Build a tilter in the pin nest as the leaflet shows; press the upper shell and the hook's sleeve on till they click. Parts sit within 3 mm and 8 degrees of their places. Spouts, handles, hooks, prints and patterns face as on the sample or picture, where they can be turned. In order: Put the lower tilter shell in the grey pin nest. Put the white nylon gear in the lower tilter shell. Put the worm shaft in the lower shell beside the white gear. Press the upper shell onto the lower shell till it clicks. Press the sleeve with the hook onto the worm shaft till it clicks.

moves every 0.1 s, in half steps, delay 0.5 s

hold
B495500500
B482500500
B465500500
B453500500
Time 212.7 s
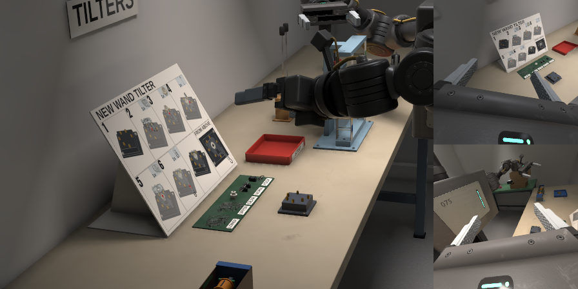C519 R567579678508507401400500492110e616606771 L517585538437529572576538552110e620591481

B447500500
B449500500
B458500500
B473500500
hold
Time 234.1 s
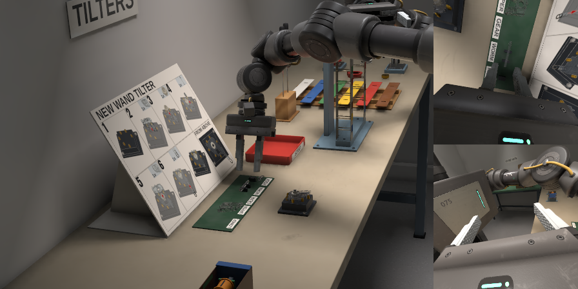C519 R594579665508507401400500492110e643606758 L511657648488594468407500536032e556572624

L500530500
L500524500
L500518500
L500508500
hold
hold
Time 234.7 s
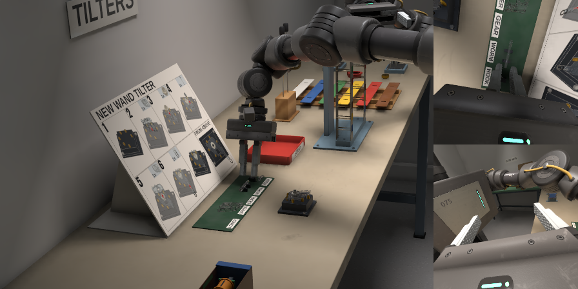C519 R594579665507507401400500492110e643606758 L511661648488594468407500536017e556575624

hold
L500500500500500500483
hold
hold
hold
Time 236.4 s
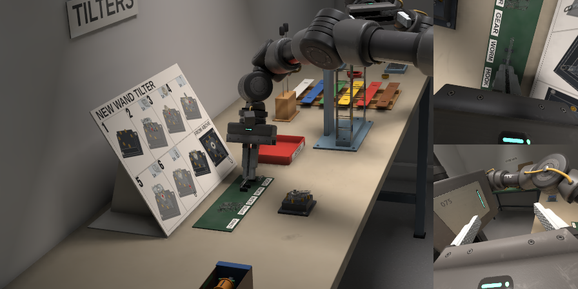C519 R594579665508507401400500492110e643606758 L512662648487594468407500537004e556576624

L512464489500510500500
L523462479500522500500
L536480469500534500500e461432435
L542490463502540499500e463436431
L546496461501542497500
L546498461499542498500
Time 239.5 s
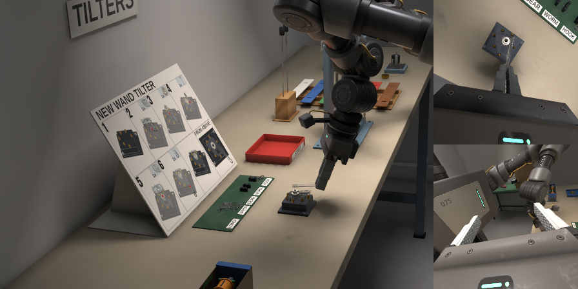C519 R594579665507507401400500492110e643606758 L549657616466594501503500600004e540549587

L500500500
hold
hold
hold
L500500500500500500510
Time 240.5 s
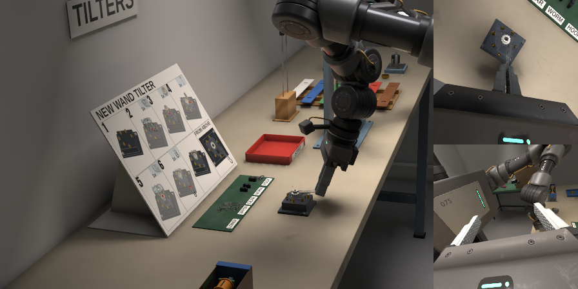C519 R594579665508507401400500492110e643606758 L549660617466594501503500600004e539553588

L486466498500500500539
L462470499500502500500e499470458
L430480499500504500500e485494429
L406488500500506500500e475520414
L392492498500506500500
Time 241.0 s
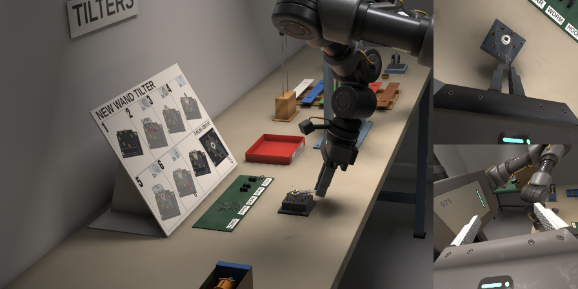C519 R594579665508507401400500492110e643606758 L549659617466594501503500600013e540551588

L389496498500506500500
L388494500500506500500e487524439
L391494501500506500500e488532450
L394498499500506500500
L394504499501506502500
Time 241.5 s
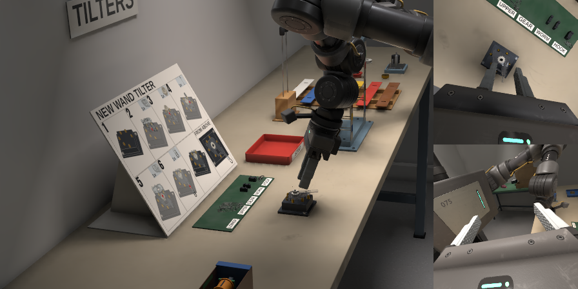C519 R594578665507507401400500493110e643606758 L537654617466594502505500600043e537550576

L414514498501506502500
L448526499
L478528500
hold
hold
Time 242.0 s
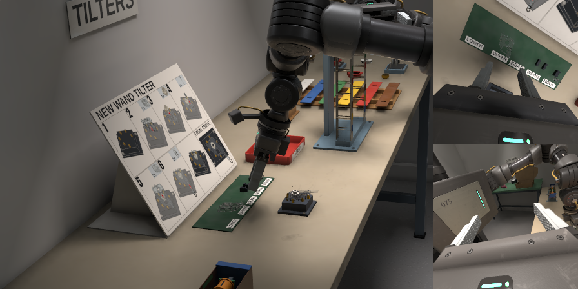C519 R594579665507507401400500493110e643606758 L510653616467594503510500599052e534556562

L503500501
hold
hold
hold
L500512500500502500500
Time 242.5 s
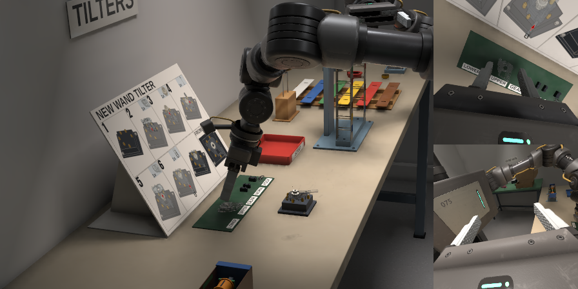C519 R594579665507507401400500492110e643606758 L498657616466594504513500599052e533561562

L499524498
L499532498500502500500e495532494
L499528498e495534494
L499524498
L500518500
L501508502
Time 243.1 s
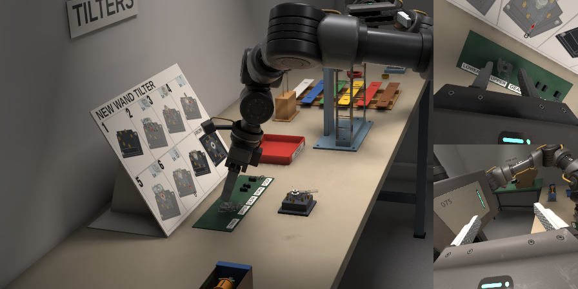C519 R594579665508507401400500492110e643606758 L498659616466594505514500599052e533563562

hold
hold
L500500500500500500460
L500500500500500500460
L500500500500500500460
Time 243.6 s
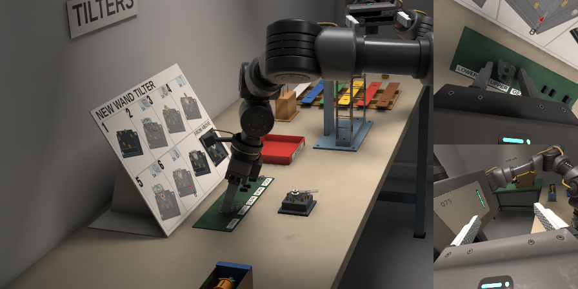C519 R594579665507507401400500493110e643606758 L498665616466594505514500599052e532568561

L500500500500500500460
L500500500500500500463
hold
hold
hold
hold
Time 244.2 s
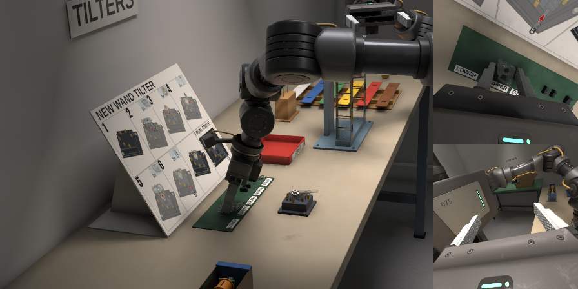C519 R594579665508507401400500492110e643606758 L498665616466594505514500599037e532568562

hold
L500480500
L502460499
L513442498
L532442497500498500500
L563456497500494500500
L590478493499490498500
L606492494499488498500
L608494493500488500500e505480527
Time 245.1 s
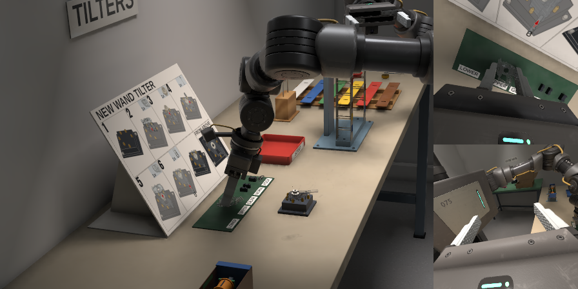C519 R594579665508507401400500492110e643606758 L498660616466594505514500599036e532566561

L606494494500488500500e507474541
L600496494499490498500e514458554
L576508495499492498500e511476553
L547516496e506494539
L520516499
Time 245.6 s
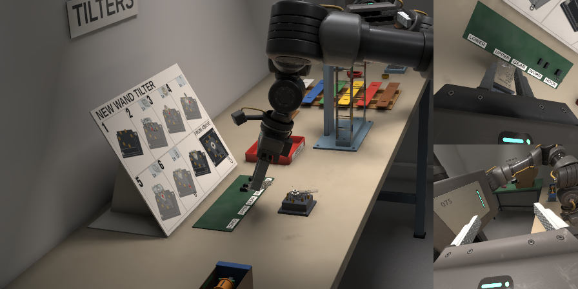C519 R594579665508507401400500492110e643606758 L517653615466594503508500600036e533560560

L505508497
hold
hold
hold
L501506502
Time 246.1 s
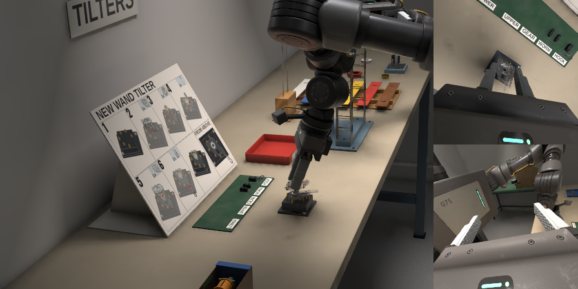C519 R594579665508507401400500492110e643606758 L536654614466594501501500600036e535554571

L500512500500498500500
L500518500
L500516500
L500510500
hold
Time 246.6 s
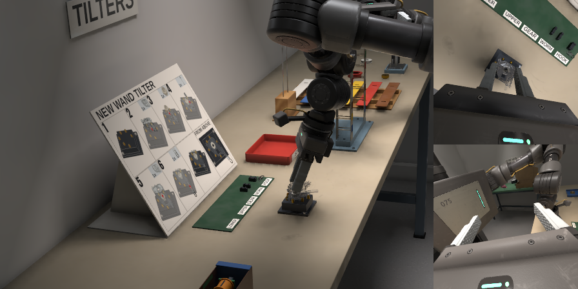C519 R594579665508507401400500492110e643606758 L536654614466594501501500600036e535554570

hold
hold
hold
L500508500
L500514500
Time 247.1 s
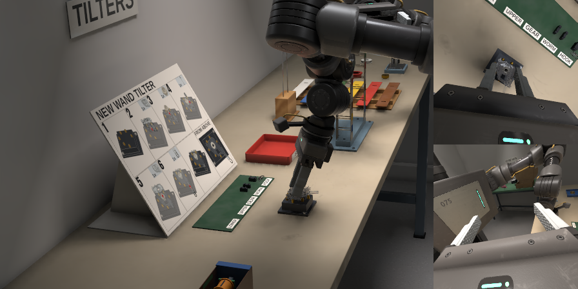C519 R594579665507507401400500492110e643606758 L535657614466594500500500600036e534557571

L500518500
L500522500
L500526500
L500528500
hold
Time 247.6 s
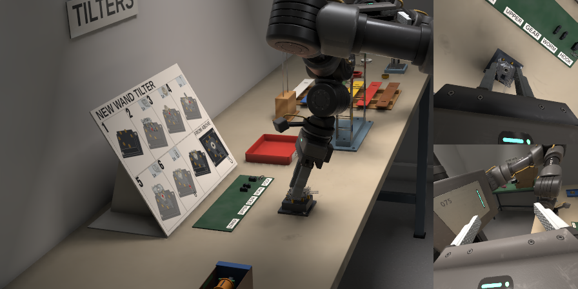C519 R594578665508507401400500492110e643606758 L535657614466594501500500600036e534557571

hold
L500516500
L500506500
L500504500
L500500500499500498510
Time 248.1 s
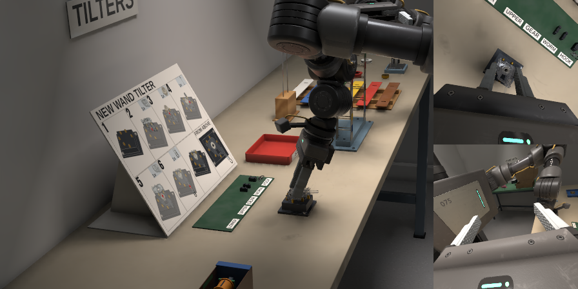C519 R594578665507507401400500492110e643606758 L536658614464593501500499600036e534558572

hold
hold
hold
L500496500
L500480500
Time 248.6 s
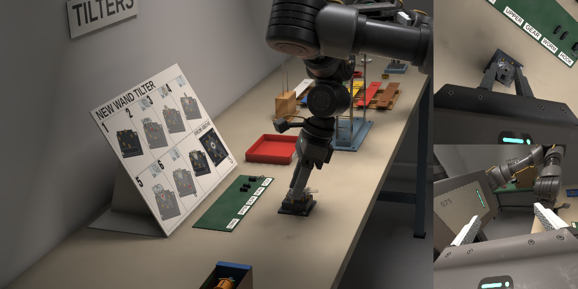C519 R594579665507507401400500492110e643606758 L535658614466594500500500600036e534557572

L499466503500498500486
L496468518501486497500
L488480533504474494500
L483492547504464494500
L480500550504462494500
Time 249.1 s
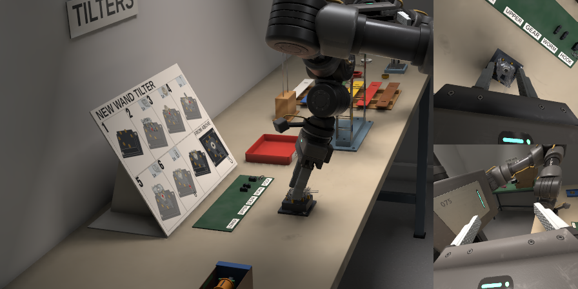C519 R594579665507507401400500492110e643606758 L535657614466594500500500600046e535557572

L481502552504460494500e510504551
L480502550505458493500
L481500552505458493500e513502547
L481500552505458493500e517498556
L480500553504460494500e519496555
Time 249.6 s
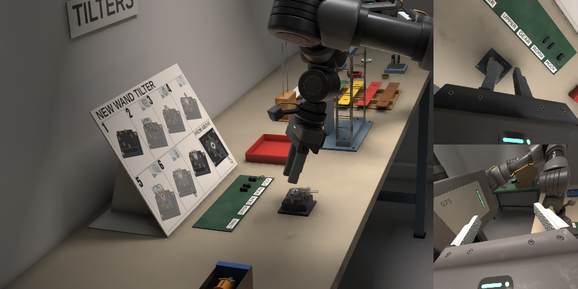C519 R594579665507507401400500493110e643606758 L533652620469595496482498598032e536553575

L480500553504460496500
L484502553504460496500
L482502554505460493500
L481502552505460493500
L481502552504460494500
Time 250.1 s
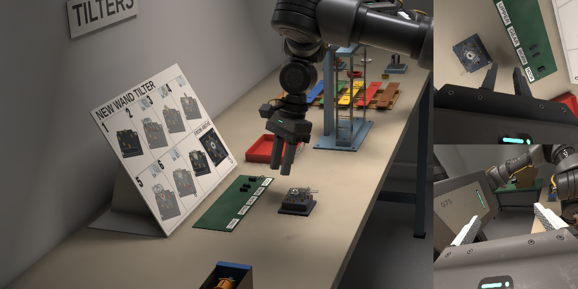C519 R594578665508507401400500492110e643606758 L528652635479597489446497584032e540554590

L482506554504460494500
L482512554504462494500
L484526544503472496500
L488534530502484499500
L495526516
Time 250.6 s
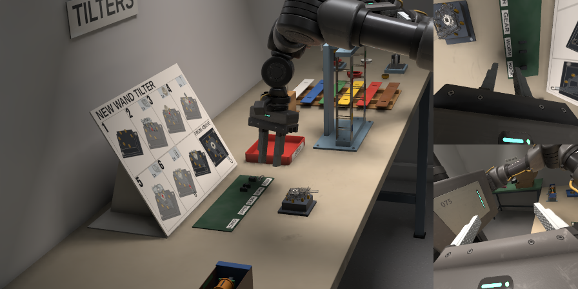C519 R594579665507507401400500492110e643606758 L523653648488598487420499560032e543560602

hold
hold
hold
hold
L498512501500498500486
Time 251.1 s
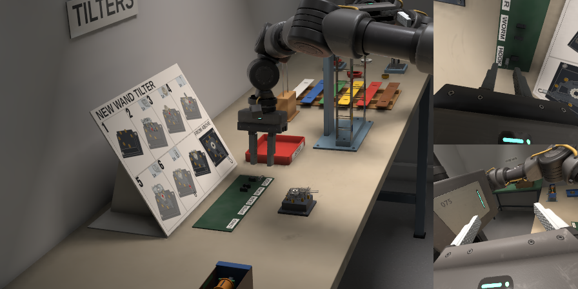C519 R594579665507507401400500492110e643606758 L520658657495599487410501543032e548568613

L500524500500496500500
L500532500500496500500
L500530500
L500524500
L500516500
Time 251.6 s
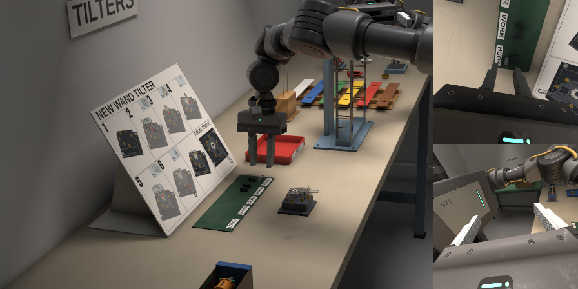C519 R594579665508507401400500492110e643606758 L520658657494599487410500543032e549569614

hold
L502504499
hold
L500500500500500500482
hold
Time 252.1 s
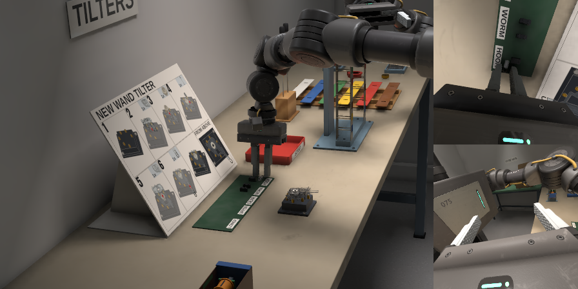C519 R594579665507507401400500492110e643606758 L520665657494599487409500541018e549574615

hold
hold
hold
hold
hold
hold
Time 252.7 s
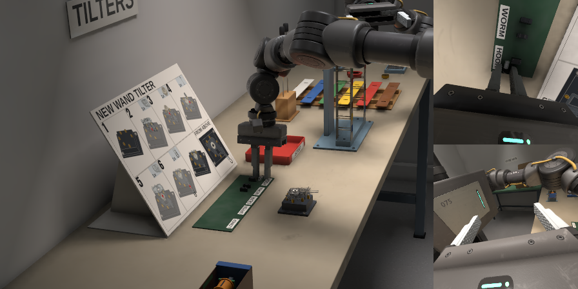C519 R594579665507507401400500492110e643606758 L520666658494599487409500541009e549575615

L502478499
L504456496500502500500
L513448482500514500500
L528460466500526500500e472446445
L538476452502534499500e466452432
L543490447502538499500
L545496446499540498500
L546498448499542498500
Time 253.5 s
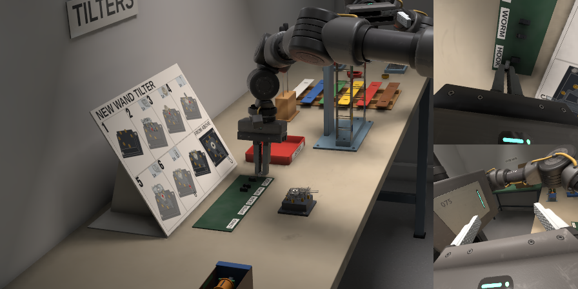C519 R594579665508507401400500492110e643606758 L520662657494599487409500541008e549572614

L546498448499542498500
L545498446500542500500
L545496446500540500500
L545496446499540498500e492478457
L544498449499540498500
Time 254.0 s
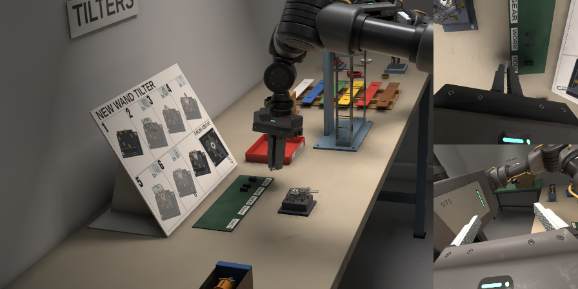C519 R594579665508507401400500492110e643606758 L529656647491599490424499565008e542561599

L544498449500542500500
L546498448500542500500
L545498446499540498500
L544500449497538499500
L539504453498536501500
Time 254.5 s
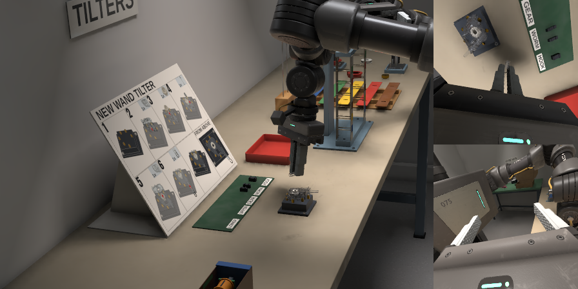C519 R594579665508507401400500492110e643607758 L541655632488599494454500589008e538556585

L529516468500526500500
L517528480500516500500
L507524492499506498500
hold
hold
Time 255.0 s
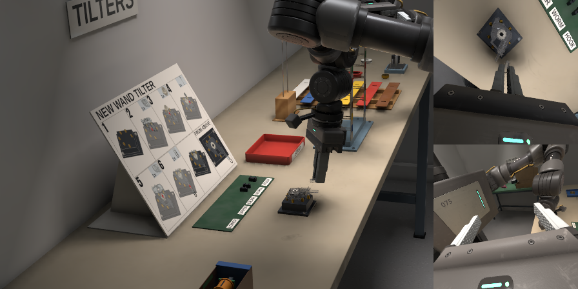C519 R594579665508507401400500492110e643607758 L551655621486599498484500599008e536554577

hold
hold
L497500499
L495500498
L490500498
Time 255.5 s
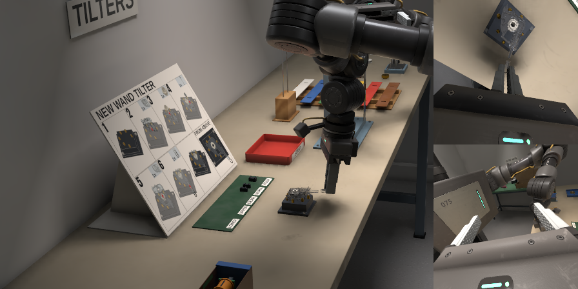C519 R594579665507507401400500492110e643607758 L555659616486599499497500600008e535558575

L490500498
L490500498
L491500500
L489500501
L490500503
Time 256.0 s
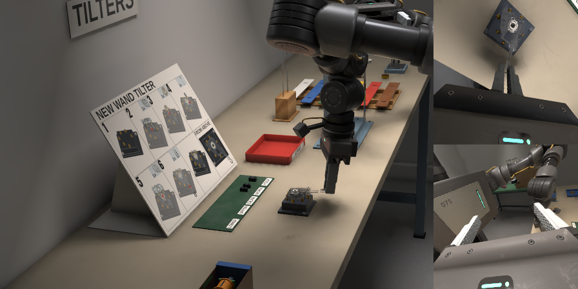C519 R594579665507507401400500492110e643607758 L554659616486599499497500600008e535558574

L492500502
hold
hold
hold
L493500499501500502500
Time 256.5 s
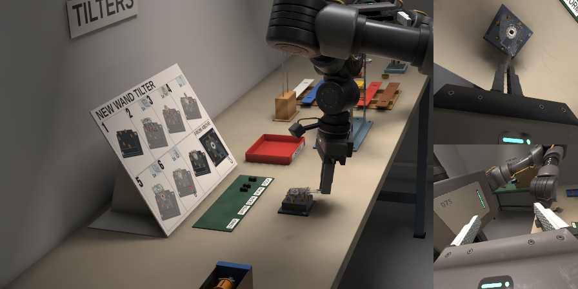C519 R594579665507507401400500492110e643607758 L552659616486599499497500600008e535558573

L484500499
L479502499500500504500e500492496
L479502499e500496500
L475500499e500498500
L470502497e499500494
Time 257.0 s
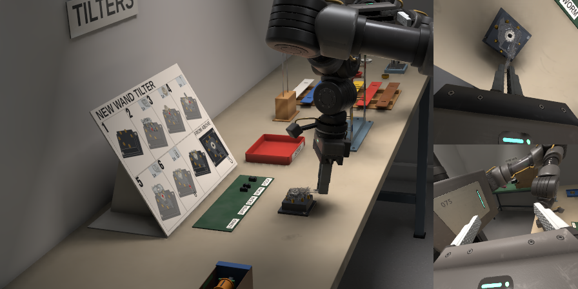C519 R594579665507507401400500492110e643607758 L551659616486599499497500600008e534558573

L467504496499500507500
L465504497
L467504496500498509500
L467504496
hold
